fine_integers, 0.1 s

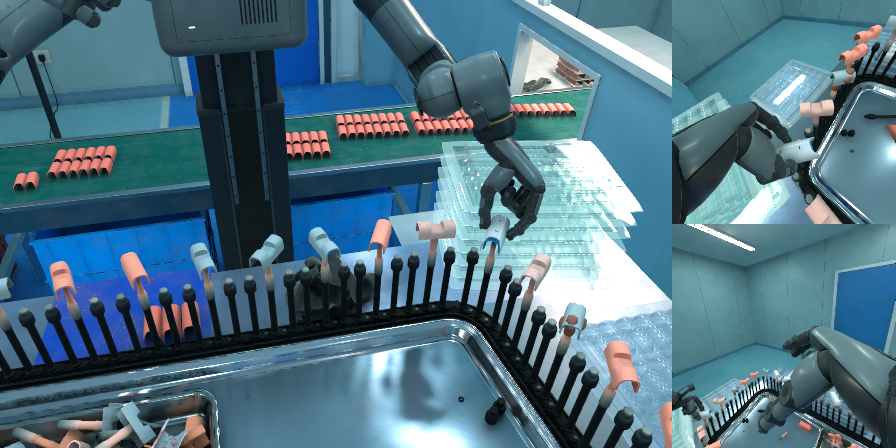R 612 -131 602, 5 75 -66, 90 25 35, 96, tips 17 -13 122, 29 106 123, 6 107 125, -18 107 121. L 583 358 222, 18 -33 -93, -42 -88 23, 12, tips 17 -26 124, 25 -66 125, 6 -45 64, -14 -43 56. Camera 1193 -29 743, -78 16 -61, 21 98 0
61226,-13053,60221,-13796,-21382,-10037,9600,1683,-1268,12194,2906,10595,12350,560,10699,12462,-1797,10678,12109,58337,35755,22217,27657,-5694,3569,1249,1659,-2647,12355,2523,-6593,12467,560,-4499,6384,-1358,-4298,5608

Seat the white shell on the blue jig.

61252,-13087,60205,-13812,-21373,-10042,9600,1682,-1267,12195,2905,10594,12350,560,10697,12462,-1797,10676,12109,58342,35764,21829,27663,-5684,3580,0,1771,-3424,12166,2526,-5827,12277,560,-4507,6385,-1347,-4302,5600
